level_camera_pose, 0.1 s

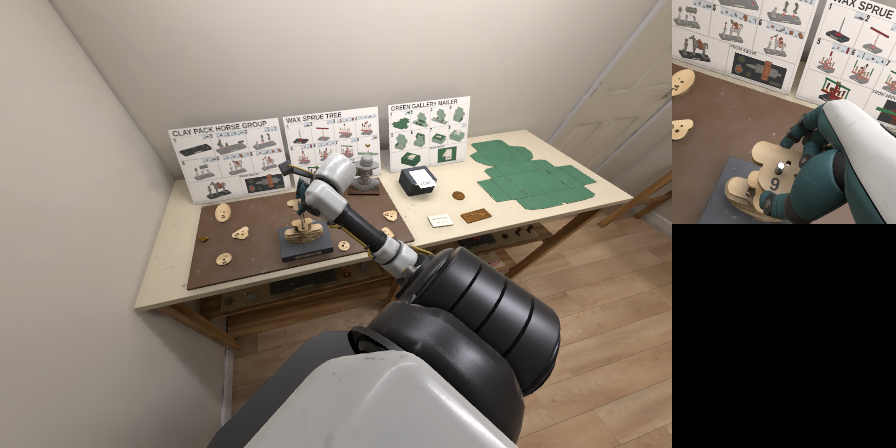R -111 474 477, -40 91 -7, -18 0 98, 31, tips 15 15 124, 15 78 126, 6 44 68, -10 42 60, -21 40 54. Base. Head -45 50. Camera 694, 0 77 64, 100 0 0
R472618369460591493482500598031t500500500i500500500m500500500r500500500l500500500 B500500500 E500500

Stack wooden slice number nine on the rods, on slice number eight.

R473620369458590492482500598016t500505500i500494499r500500499l501500499
